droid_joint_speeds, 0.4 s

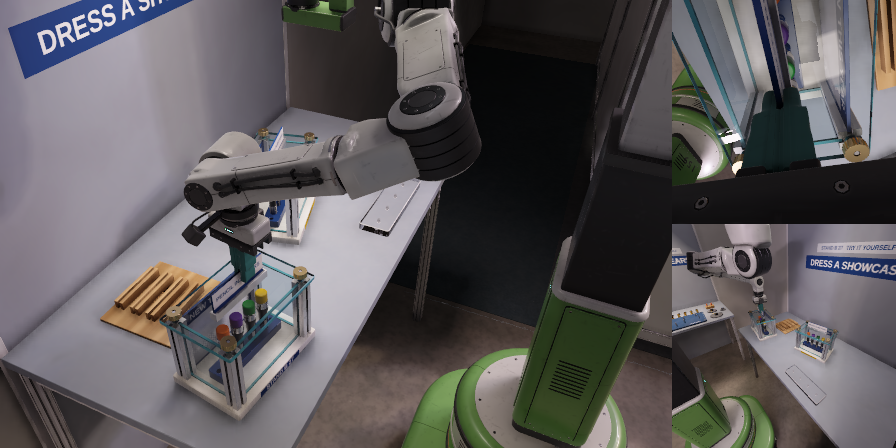R joints -118 88 114 111 -79 -69 103, 493 339 213, 0 0 -100, 99 -14 0, 3. Torso joints 570. Base. Camera 37 965 906, 32 -72 -61, -91 -42 1

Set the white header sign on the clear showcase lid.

[0.01, -0.02, 0.02, -0.03, 0.02, 0.01, 0.01, 0.54, 0.000, 0.000, 0.000, 0.000]
